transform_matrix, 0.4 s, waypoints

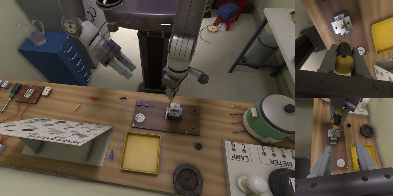R 398 -38 324, 25 75 -62, 92 1 38, 50. L 416 126 242, 1 0 -100, 86 -51 1, 33. Base. Camera 739 89 738, -49 -10 -87, -14 99 -4
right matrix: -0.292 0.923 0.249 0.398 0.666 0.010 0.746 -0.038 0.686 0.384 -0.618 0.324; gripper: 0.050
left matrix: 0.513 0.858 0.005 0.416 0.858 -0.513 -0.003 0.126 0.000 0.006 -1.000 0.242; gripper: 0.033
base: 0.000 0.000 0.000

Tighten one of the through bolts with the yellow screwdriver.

right matrix: -0.292 0.924 0.249 0.398 0.666 0.010 0.746 -0.038 0.686 0.383 -0.618 0.324
left matrix: -0.373 0.928 0.012 0.416 0.928 0.373 0.001 0.124 -0.004 0.011 -1.000 0.242; gripper: 0.000
